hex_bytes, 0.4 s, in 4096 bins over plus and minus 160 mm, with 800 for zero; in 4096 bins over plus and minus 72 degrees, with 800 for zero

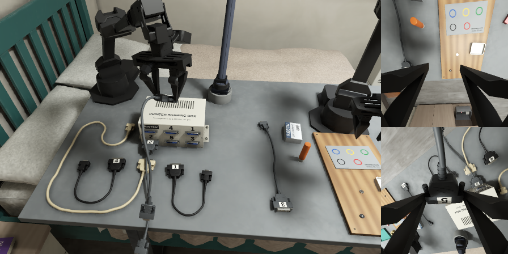R -59 384 523, 12 98 -19, -84 20 50, 54. L 448 461 453, 2 100 1, 99 -1 -16, 50. Camera 676, 0 69 73, 100 0 0

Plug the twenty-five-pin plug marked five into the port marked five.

B2A7A9C5080282F580554800800800800800800408
